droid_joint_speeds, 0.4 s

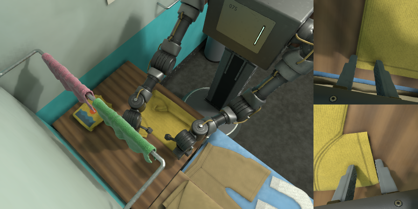R joints 48 -6 -9 34 -15 -84 -97, 653 -150 783, -4 -2 -100, 84 54 -4, 33. L joints 29 -9 -18 66 11 -97 -81, 574 101 784, 0 0 -100, -100 -1 0, 30. Torso joints 810. Base. Camera 854 218 1882, -32 -33 -89, -68 73 -2

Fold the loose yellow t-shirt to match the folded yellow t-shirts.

[0.01, 0.00, -0.01, -0.05, 0.01, 0.04, -0.01, 0.70, 0.00, 0.00, 0.01, -0.04, -0.01, 0.03, 0.00, 0.73, 0.000, 0.000, 0.000, 0.000]
